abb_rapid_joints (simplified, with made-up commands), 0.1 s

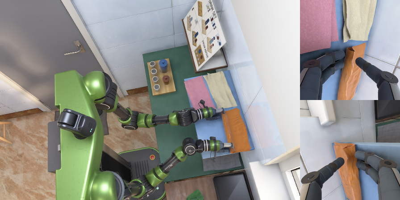R joints -26 6 109 -56 -41 -131, 655 -67 383, 74 -9 -66, -66 8 -75, 22, tips 0 -20 145, 12 18 146, -12 19 147. L joints -16 3 112 -38 -34 -146, 663 132 383, 74 5 -67, 67 5 74, 22, tips 0 20 146, 12 -19 147, -12 -19 147. Torso joints 758. Base. Camera 366 -329 1825, -6 40 -91, 98 -16 -13
T_ROB_R: MoveAbsJ [-26.4,5.8,108.9,-55.7,-41.5,-131.4], v10, fine, tool0;
T_ROB_R: g_MoveTo 21.9;
T_ROB_R: Set_thumb [0.0,-20.2,145.3];
T_ROB_R: Set_index [11.5,18.3,146.3];
T_ROB_R: Set_middle [-11.5,19.4,146.7];
T_ROB_L: MoveAbsJ [-15.9,3.0,112.5,-38.1,-33.6,-146.1], v10, fine, tool0;
T_ROB_L: g_MoveTo 21.6;
T_ROB_L: Set_thumb [0.0,19.9,145.6];
T_ROB_L: Set_index [11.5,-18.8,146.7];
T_ROB_L: Set_middle [-11.5,-18.9,146.7];
Set_torso [758.4];
Set_base [0.0,0.0,0.0];

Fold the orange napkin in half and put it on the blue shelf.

T_ROB_R: MoveAbsJ [-27.4,4.0,112.3,-53.5,-44.2,-133.7], v150, fine, tool0;
T_ROB_R: g_MoveTo 22.4;
T_ROB_R: Set_thumb [0.0,-20.2,145.2];
T_ROB_R: Set_index [11.5,18.6,146.4];
T_ROB_R: Set_middle [-11.5,18.6,146.7];
T_ROB_L: MoveAbsJ [-16.6,1.1,115.9,-36.4,-36.5,-148.0], v150, fine, tool0;
T_ROB_L: g_MoveTo 22.4;
T_ROB_L: Set_thumb [0.0,20.9,145.6];
T_ROB_L: Set_index [11.5,-19.2,146.8];
T_ROB_L: Set_middle [-11.5,-19.8,146.9];
Set_base [0.0,-0.1,0.0];
